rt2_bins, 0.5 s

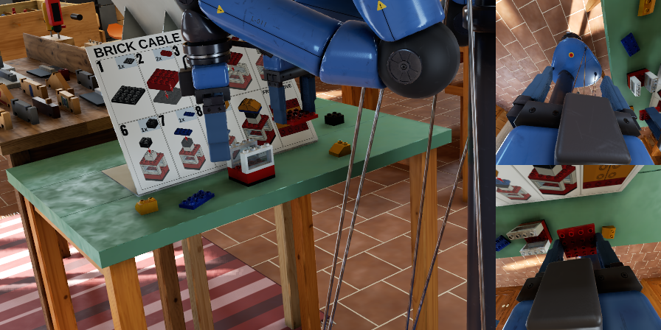R 326 -95 101, 0 -1 -100, -27 -96 1, 63. L 244 230 154, 0 0 -100, 64 -77 0, 94. Base. Camera -399 967 460, 59 -73 -34, -80 -60 -10

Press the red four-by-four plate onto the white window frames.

0 159 203 124 129 128 124 111 128 128 128 128 128 128 0 128 128 128
